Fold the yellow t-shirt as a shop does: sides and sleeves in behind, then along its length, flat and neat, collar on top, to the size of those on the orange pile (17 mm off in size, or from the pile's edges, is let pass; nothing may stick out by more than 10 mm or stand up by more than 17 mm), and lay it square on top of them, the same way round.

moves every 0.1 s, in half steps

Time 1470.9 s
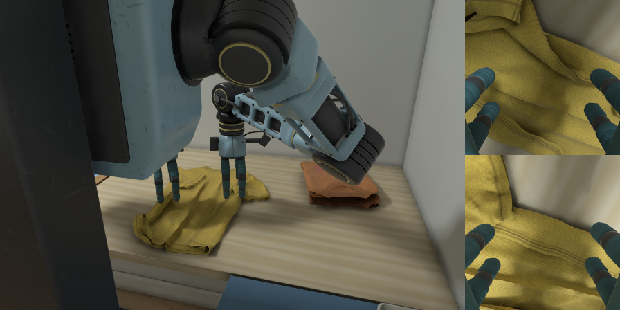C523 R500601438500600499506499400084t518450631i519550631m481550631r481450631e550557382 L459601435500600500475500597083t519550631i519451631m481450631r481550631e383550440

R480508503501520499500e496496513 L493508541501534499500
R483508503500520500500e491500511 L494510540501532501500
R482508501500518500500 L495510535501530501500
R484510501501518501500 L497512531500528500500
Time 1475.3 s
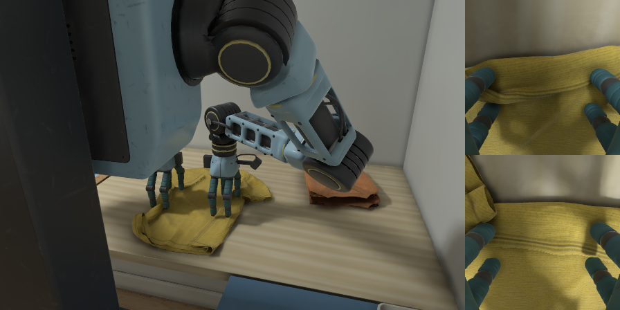C523 R495613439500600500478500402083t519450631i519550631m481550631r481450631e546560382 L456613449500600500522500598083t518550631i519451631m481450631r481550631e380547441

R503466497t500506500i500494500m500495500r500506500 L499466499t500494500i500505500m500506500r500494500
R509464497500502500500t500512500i500488500m500489500r500512500 L493466499t500488500i500512500m500512500r500488500
R514462494500504500500t500512500i500488500m500489500r500512500 L486466500t500488500r500488500
R527462490500506500500t500512500i500488500m500489500r500512500 L473466501t500488500i500511500m500511500r500488500
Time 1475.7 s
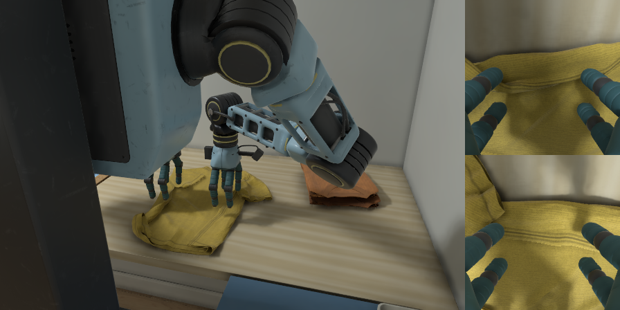C523 R497607438500600500477500403064t519461631i519541631m481542631r481459631e548559382 L454607449500600500522500598064t518539631i519459631m481458631r481541631e379545442

R540462486500506500500t500512500i500488500m500489500r500512500 L462464501t500488500i500512500m500512500r500488500
R554464484500506500500t500512500i500488500m500488500r500512500 L448466501t500488500i500512500m500512500r500488500
R562468481499508499500t500511500i500488500m500488500r500512500 L439468498t500489500i500512500m500512500r500488500
R564476479499510499500t500505500i500495500m500488500r500507500 L436474498t500495500i500505500m500511500r500495500
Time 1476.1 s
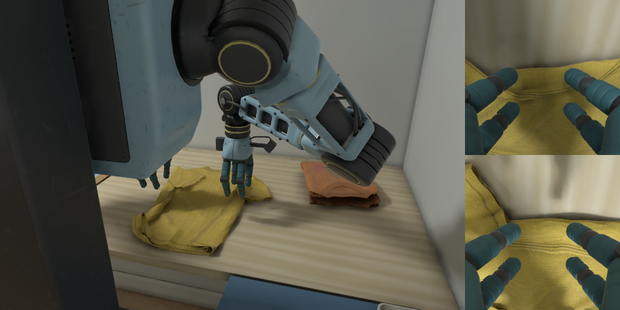C523 R505601436500600500474500404036t519475631i519527631m481529632r481472631e554556378 L447602450500600500522500598037t518525631i519472631m481471631r481527631e371541441

R561482479500510500500t500504500i500495500m500494500r500506500 L436480498t500496500i500506500m500506500r500494500
R557488478500512500500t500501499i500498499m500498499r500502499 L441486497t500497499i500505499m500504499r500496499
R553492476500514500500t500507498i500489497m500492497r500510497 L443490494t500490497i500515496m500513496r500485496
R548494472499514499500t499500500i500499500m500498500r500501500 L448492492t500497500i500505499m500506499r500495499
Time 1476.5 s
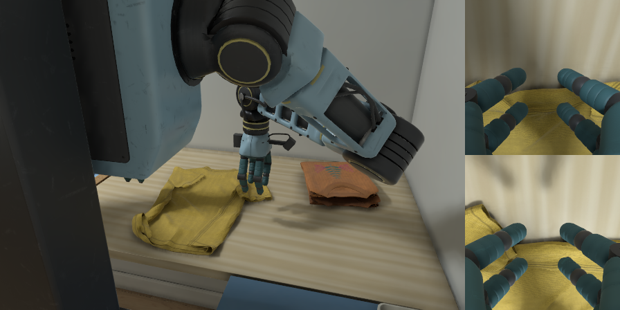C523 R515598432500600500467500406026t519480630i519521630m481522631r481479630e560552371 L436599449500600500522500598023t518519630i519480630m481480630r481520630e361538438

R546494472499512499500t500504499i500492498m500491498r500508498e523486461 L451494492t500502501i500499501m500499501r500501501
R541494474500510500500t500498501i500502501m500502501r500498501 L455494491
R536496476500510500500 L459496493
R530498476500510500500m500504501 L465496493
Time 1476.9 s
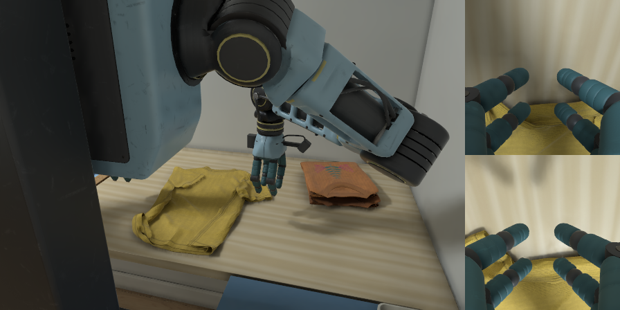C523 R522597428500600500460500408023t519480631i519519630m481519630r481481630e565549364 L428598448500600500522500598024t518520631i519480631m481480631r481520631e353534434

R527498479499508499500 L469498491i500499500
R524498482499506499500 L472500491
R520500483500506500500 L476500493
R513500487 L483500494
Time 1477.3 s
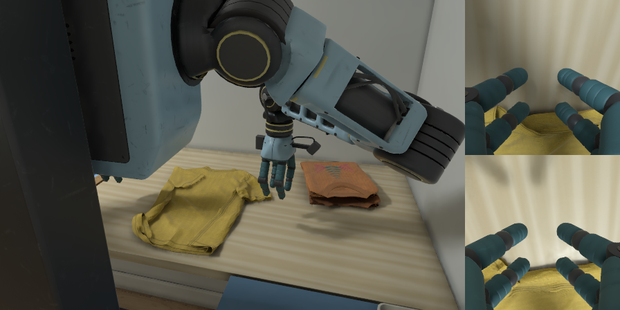C523 R526597425500600500457500410025t519479631i519520631m481521631r481479631e567546360 L424597447500600500522500598025t518521631i519479631m481480631r481520631e349532431

hold
hold
hold
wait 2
R493500496500498500500t500488500i500513500m500512500r500488500 L506498494500504500500t500495500i500505500m500506500r500495500
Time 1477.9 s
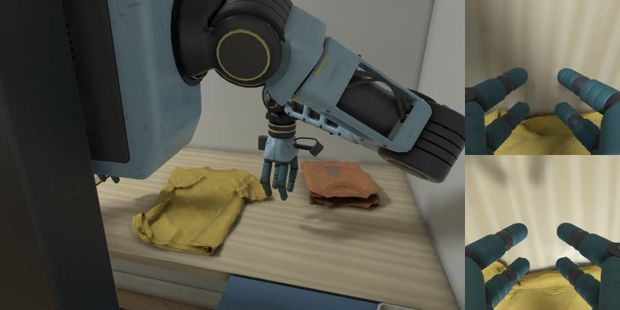C523 R528597424500600500455500410025t519479631i519520631m481521631r481479631e568545359 L422598447500600500522500598026t518521631i519479631m481480631r481520631e348532430

R486500494 L513498490499510501500
R479500493501496501500t500490500i500510500r500490500 L520500486499514501500t500495500i500505500m500506500r500494500
R475500494500496503500 L523500483497516500500t500495500i500505500m500506500r500494500
R473500493500496503500 L526500480497518500500t500495500i500505500m500506500r500495500
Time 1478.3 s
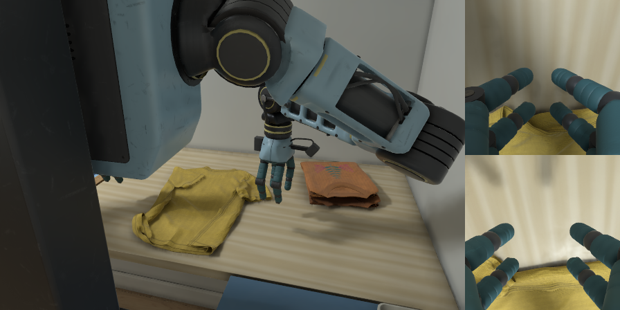C523 R525597423499600500457500410049t519467631i519532631m481532631r481468631e567546359 L425598445499600499528501596014t518515631i519485631m481486631r481514631e351533432

R470500493500494503500 L527500479497520500500t500495500i500505500m500506500r500494500
R466502491503494503500 L531500478497524503500t500495500i500505500m500506500r500494500
R462504490503494503500 L533500476497526503500t500495500i500505500m500506500r500494500
R459506490501492504500 L537502475497528503500t500495500i500505500r500495500
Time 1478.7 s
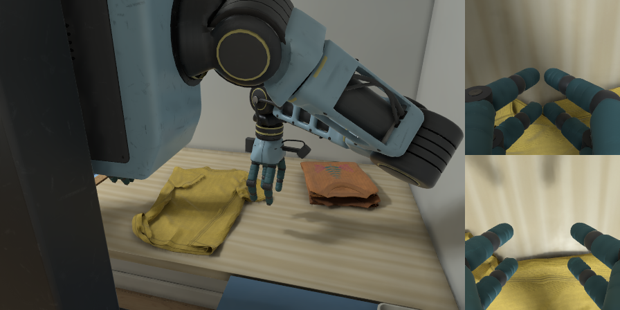C523 R519598422498600501460500408050t519467631i519532631m481533631r481468631e566548360 L430598442498600497541503591002t518508631i519490631m481493632r481508631e356536435

R456506490501492504500 L540502472496530501500t500496500i500505500
R451508490501490504500 L541502471494534503500t500493497i500511495m500513494r500487494e548512526
R448508490501490504500 L541504468494538503500t500483490i500526484m500528483r500472483
R445510490501490504500 L543504466494540503500t500488494i500519490m500520489r500480489
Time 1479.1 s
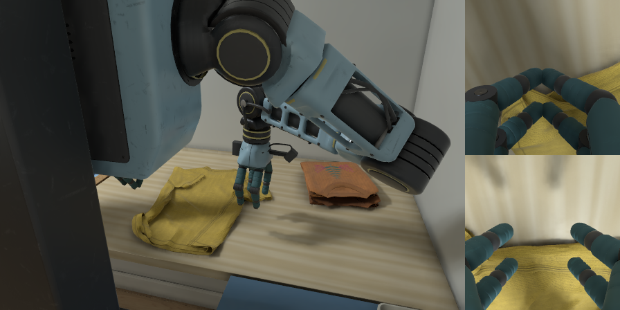C523 R511599421495600502465500406050t519467631i519532631m481533631r481468631e563551362 L437598437495600495558507581000t518505630i519494631m481495632r481506631e363538439

R445510490503490506500 L543506466494540503500t500495498i500509496m500510495r500490495
R442514490503490506500 L544504468493540504500t500499499i500504498m500505497r500495497
R441516488503490506500 L543506466494540506500i500504498m500505497
R439520490500492506500 L544508468493538507500i500504498m500505497r500495497
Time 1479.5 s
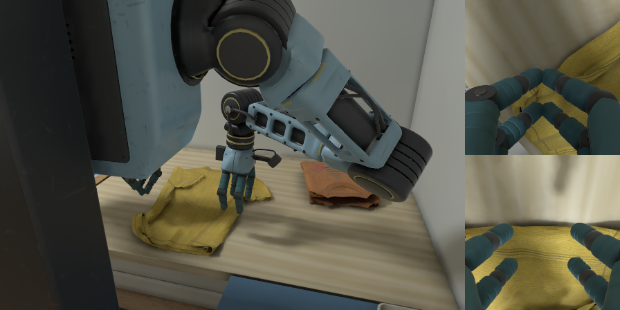C523 R502601420493600502470500405050t519467631i519532631m481533631r481468631e559556364 L444599432492599493574511567000t518506631i519493631m481494632r481506631e373541442

R442522490500492506500 L543512469494538508500t500498499
R448524492501492504500 L540514472494536508500
R456526492501492504500 L534516475496534507500i500504498m500505498
R468526495501492504500 L527518476496530507500r500495498
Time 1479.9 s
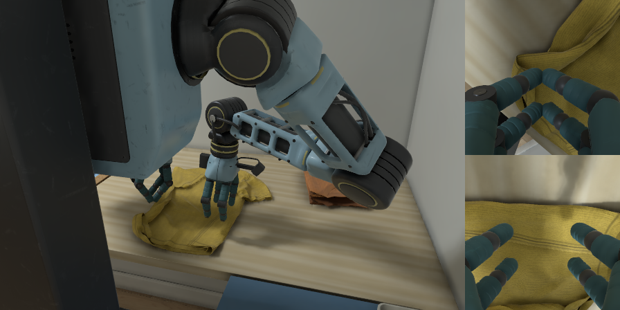C523 R492606418490599502476500403050t519467631i519532631m481533631r481468631e554560366 L451602427484598492587518546000t518506631i519493631m481494631r481506631e385543444

R476524496 L519520479497528506500m500504498
R483524497501496501500 L510522482497524506500
R486526497 L503524486497520506500
R490526498 L500528489497514503500t500498499i500503498r500496498
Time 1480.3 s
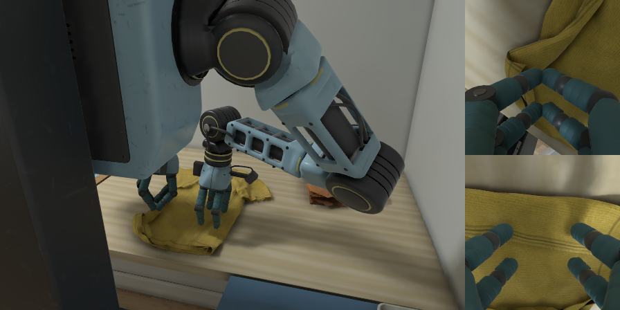C523 R488610418488599502478500402050t519467631i519532631m481533631r481468631e552562367 L454606423479598493592522532000t518506631i519493631m481494631r481506631e391545444

R493526499 L497534491499510501500
R496524499 L494540491499508501500
R496520499 L493540493
R497514497 L494528494m500504498
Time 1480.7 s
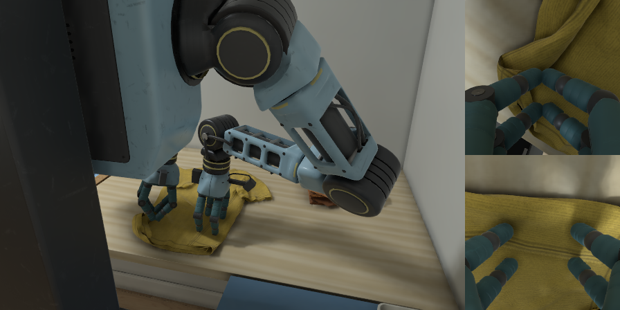C523 R488614418488599502479500402050t519467631i519532631m481533631r481468631e551563366 L453611422477597493593524527000t518506630i519493630m481494631r481507631e392547443

hold
Lt500493497i500511495m500512494r500488494
R499502499 L499500499t500482490i500527483m500528482r500472482
Lt500474482i500538469m500540467r500461467
Lt500473481i500539467m500540465r500460466
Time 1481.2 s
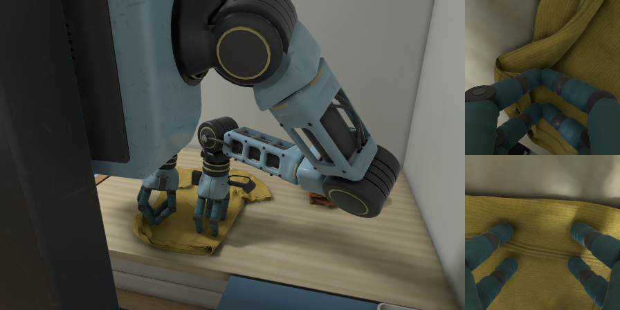C523 R487616418489599503479500402050t519467631i519532631m481533631r481468631e551563366 L453614422477597493593524526000t518504629i519494630m481496630r481505630e392547442

Ri500501500 L499500499
L494500497
Rt500501500i500502500 L490502496
Ri500502501 L485502493m500540465
L482502493i500539467r500460466
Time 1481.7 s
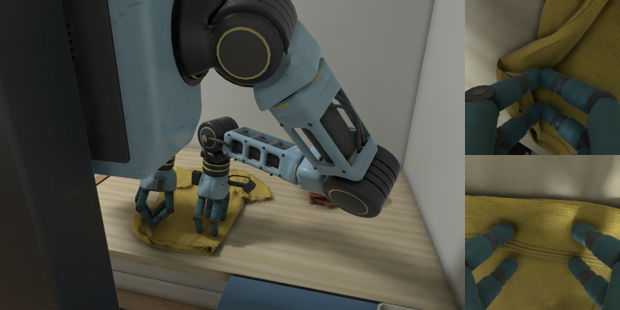C523 R487616418489599503479500402050t519467631i519533631m481533631r481468631e551563366 L451614421477597493593524526000t518504629i519494630m481496630r481505630e391548442

Rt500500501 L480502491
L479502490501498501500
L476502487501494501500
L473502484500492500500
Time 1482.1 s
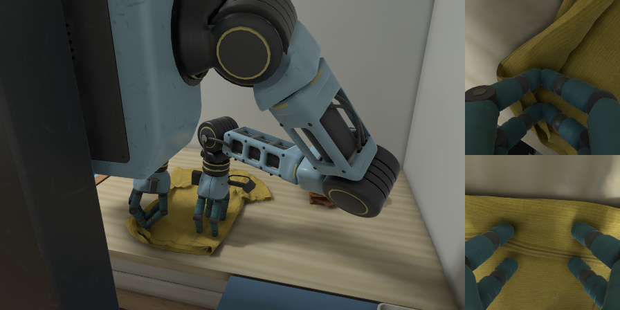C523 R487615418489599503479500402050t519467631i519533631m481533631r481468631e551563366 L448615420477597493593524528000t518504629i519494630m481496630r481505630e388548442

L469502483500490500500
L468502481500488500500
L465502478500486500500
L463502477500486500500
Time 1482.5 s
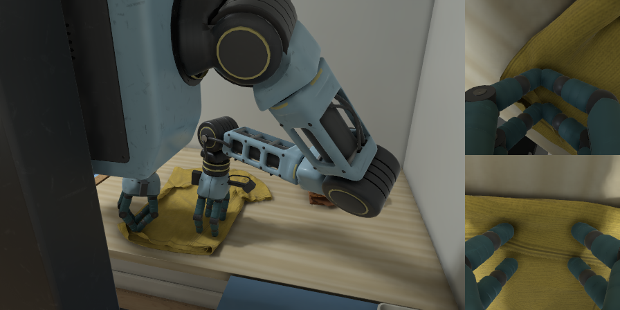C523 R487615418489599503478500402050t519467631i519533631m481533631r481468631e551563366 L442615417478597492591524535000t518504629i519494630m481496630r481505630e383548441

Ri500501500 L462502476500486497500
L462504473501486496500
Rt500500499 L464504471501486496500
L465502473501486496500
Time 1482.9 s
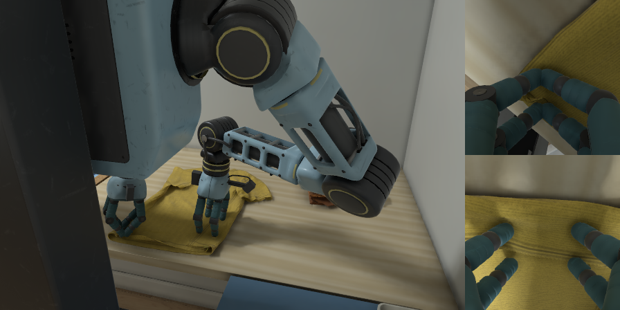C523 R487615418489599503478500402050t519467631i519533631m481533631r481468631e551563366 L437616413481598491588521542000t518504629i519494630m481496630r481505630e375548439

L465502476501486496500
L465502476503488497500
L468502476503490497500
L472500480503492497500
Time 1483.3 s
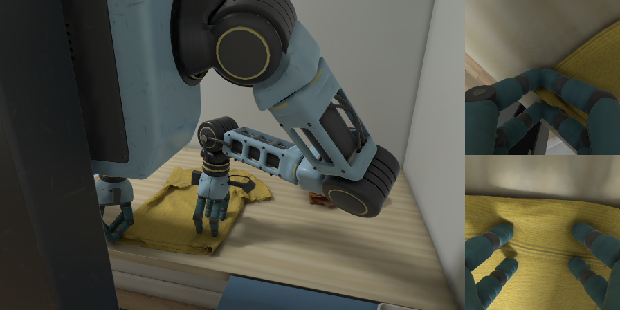C523 R487616418489599503479500402050t519467630i519533631m481533631r481468631e551563366 L430616408484598491585518549000t518504629i519494630m481496630r481505630e368547436

Rt499500501 L476498484501492496500
L478498486500492497500
L480494488501494499500
L482492490501494499500
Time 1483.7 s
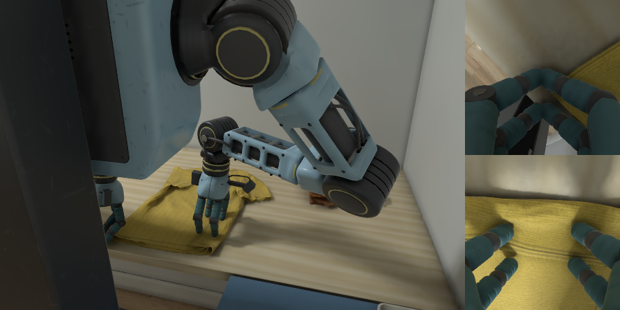C523 R487616418489599503479500402050t518467631i519533631m481533631r481468631e551563366 L426615406486599491583517553000t518504629i519494630m481496630r481505630e363546434

Rt500499500 L485490493
L487490496501496499500
L492492497t500479486i500533475m500534474r500465474
Rt501500500 Lt500484491i500526483m500527482r500473482
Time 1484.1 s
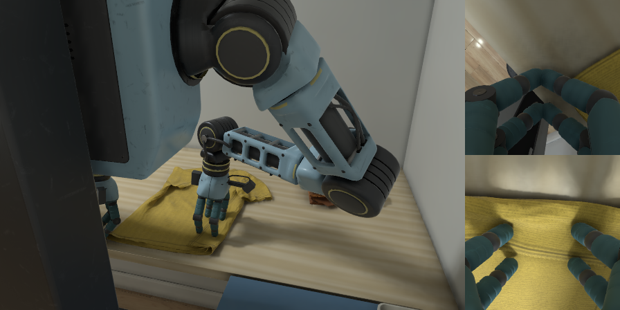C523 R487616418489599503478500402050t518467631i519533631m481533631r481468631e551563366 L425614406487599491582515555000t518504629i519494630m481496630r481505630e360545433

Lt500491495i500517490m500518489r500481489
Lt500497498i500508496m500509495r500491495
L500500497t500501500i500501499m500502498r500497498
L500498497t500501500r500498498
L494490500501502499500t500505501i500496500m500497500r500503500
L490480504501504496500t500512501i500489501m500488501r500512501
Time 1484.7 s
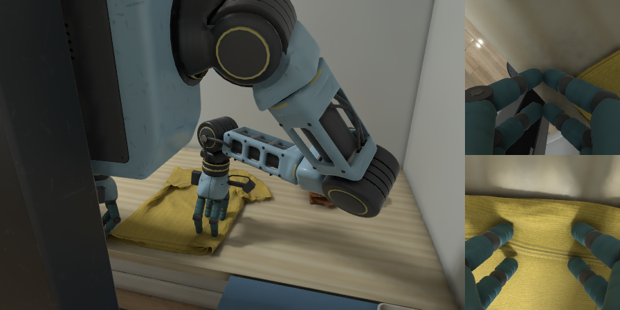C523 R487616418489599503479500402050t519467631i519533631m481533631r481468631e551563366 L424614406487599492582515554000t518508630i519492630m481493630r481507630e360545433

L486470508504504493500t500516501i500484501m500483501r500517501
L483466511506506492500
L486472511504506493500t500506500r500508500
Lt500501500i500498500m500497500
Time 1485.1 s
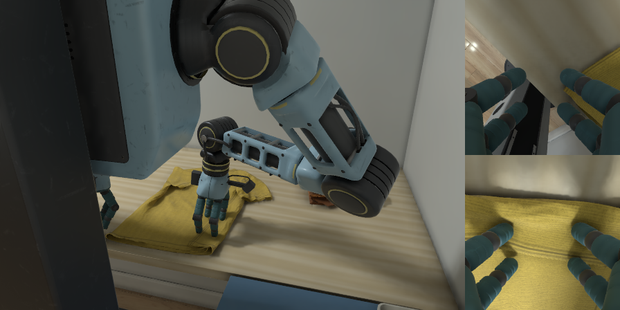C523 R487616418489599503479500402050t519467631i519533631m481533631r481468631e551563366 L421608408492600494585510552030t518523631i519477631m481477631r481523631e354540432

Lr500500499
L500498500t500499500m500501500r500499500
hold
Li500501500
Lm500501500r500499500
R500500497t499499501 Lt500499500
R501490499 L501500499500504500500i500501500m500501500r500499500
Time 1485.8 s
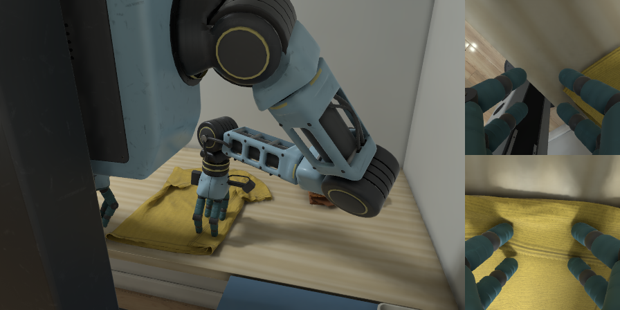C523 R487615418489599503479500402050t518467631i519533631m481533631r481468631e551563366 L421608408492600494585510551027t518522631i519478631m481478631r481522631e354539431

R504478499 L504498499501506499500
R504468499 L506498500501508499500
R506466500t500501499i500499500 L506498500501508499500
R503470503500494500500t501501499i500499500 L507500501501510499500
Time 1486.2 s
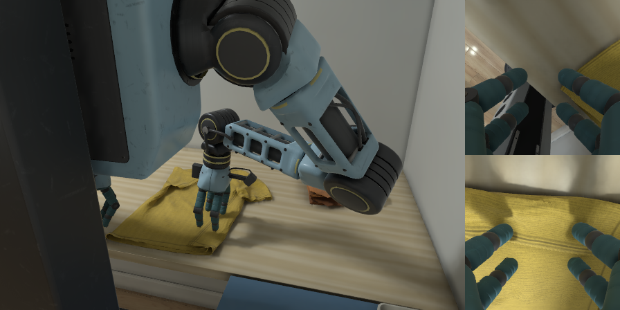C523 R488610418488599503479500402051t518467631i519534631m481533631r481468631e552562367 L422607409492600495588509547026t518521631i519479631m481479631r481521631e354539432

R501474507499488499500t501506499i500494500m500494500r500506500 L507500501501510499500
R498474510500484497500t500509500i500491500m500491500r500508500 L507500501501512499500
R497474514500482497500t500508499i500487498m500487498r500513498 L507498501501512499500
R496474521501478496500t500503500i500496500m500496500r500504500 L508498503501514499500
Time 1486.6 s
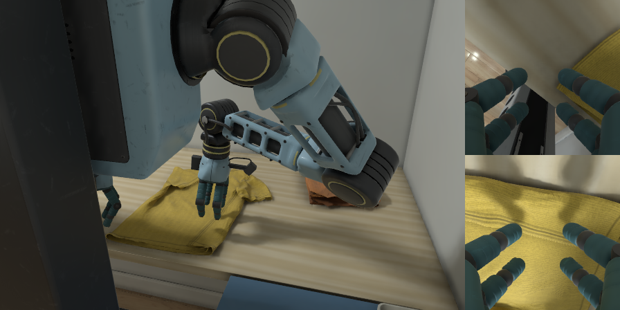C523 R488607420489599502486500401035t518474631i519526631m481525631r481475631e552561370 L423607409493600496590508542026t518521631i519479631m481479631r481521631e355540433

R495474527500476494500t500504500i500495500m500496500r500504500 L508498503501514499500
R493474535500474494500t500512497i500483495m500484495r500516495 L510500504501516499500
R490474541500472494500t500503500i500498500m500498500r500502500 L510500504500518497500
R488476548500470494500t500508498i500487496m500487496r500513496 L510500504500520497500
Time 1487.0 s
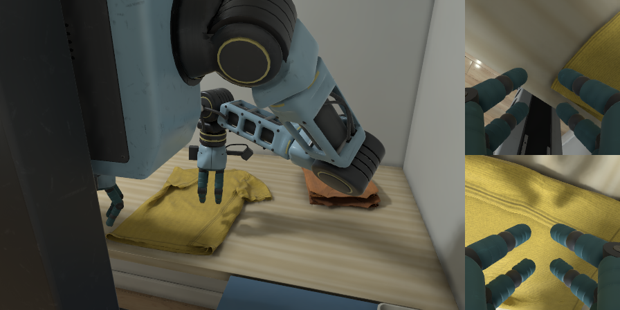C523 R487602426492600500502500400016t519483629i519515629m481515628r481485629e549560378 L425607410493600498594507533026t518521631i519479631m481479631r481521631e357540434

R487480552500468494500t500496502i500506502m500506503r500494503 L511498503501520496500
R484486555500468494500i500506502r500494502 L511498503503520497500
R482490556503466494500 L513498504503520497500
R481494561503466497500m500504501 L511500506501522499500
